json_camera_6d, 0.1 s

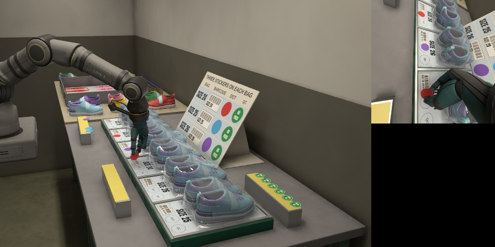R -164 94 1215, -21 97 -12, 38 19 91, 3, tips 13 28 104, 13 51 105, 5 37 62. Base. Camera 505, 1 -95 -30
{"arm": {"position": [-0.164, 0.094, 1.215], "rotation": [-0.901, -0.147, 0.408, 0.379, 0.194, 0.905], "gripper": 0.003, "thumb": [0.013, 0.028, 0.104], "index": [0.013, 0.051, 0.105], "middle": [0.005, 0.037, 0.062]}, "base": [0.000, 0.000, 0.000]}

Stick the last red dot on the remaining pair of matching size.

{"arm": {"position": [-0.151, 0.111, 1.200], "rotation": [-0.926, -0.125, 0.357, 0.339, 0.141, 0.930], "gripper": 0.003, "thumb": [0.013, 0.028, 0.104], "index": [0.013, 0.051, 0.105], "middle": [0.005, 0.036, 0.062]}, "base": [0.000, 0.000, 0.000]}
